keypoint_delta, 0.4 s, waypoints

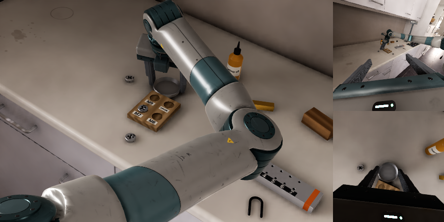R 51 803 959, 9 94 33, 96 0 -28, 72. L -564 532 794, 95 27 12, 20 -28 -94, 128. Camera 1727, 4 68 73, 100 -6 0

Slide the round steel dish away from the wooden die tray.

R508492527509500496490500502 L500500500500500500500500500
